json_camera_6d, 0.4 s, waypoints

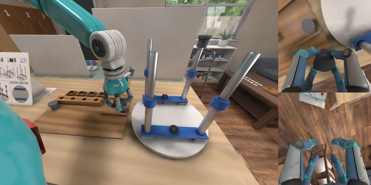R 454 83 -132, 1 81 59, 92 -23 31, 46, tips 0 -30 123, 29 0 123, 0 29 123, -29 0 123. L -78 48 372, 0 80 60, 98 -12 16, 28, tips 0 21 122, 21 0 122, 0 -21 122, -20 0 122. Base. Head 38 36. Camera 1170, 0 -81 -59
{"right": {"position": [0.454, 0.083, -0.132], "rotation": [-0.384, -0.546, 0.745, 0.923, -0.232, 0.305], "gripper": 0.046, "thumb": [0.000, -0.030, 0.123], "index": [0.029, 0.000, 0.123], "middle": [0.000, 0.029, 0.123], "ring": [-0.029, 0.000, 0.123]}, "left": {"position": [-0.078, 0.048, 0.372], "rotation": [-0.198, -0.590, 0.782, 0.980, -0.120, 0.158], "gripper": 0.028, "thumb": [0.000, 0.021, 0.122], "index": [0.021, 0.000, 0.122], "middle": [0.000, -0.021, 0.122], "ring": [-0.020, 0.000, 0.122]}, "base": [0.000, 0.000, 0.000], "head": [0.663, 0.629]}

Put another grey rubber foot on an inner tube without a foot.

{"right": {"position": [0.454, 0.083, -0.132], "rotation": [-0.384, -0.546, 0.745, 0.923, -0.232, 0.306], "gripper": 0.047, "thumb": [0.000, -0.030, 0.123], "index": [0.030, 0.000, 0.123], "middle": [0.000, 0.030, 0.123], "ring": [-0.030, 0.000, 0.123]}, "left": {"position": [-0.026, -0.080, 0.309], "rotation": [-0.198, -0.589, 0.783, 0.980, -0.118, 0.159], "gripper": 0.013, "thumb": [0.000, 0.012, 0.119], "index": [0.007, 0.000, 0.116], "middle": [0.000, -0.008, 0.116], "ring": [-0.006, 0.000, 0.116]}, "base": [0.000, 0.000, 0.000], "head": [0.663, 0.629]}
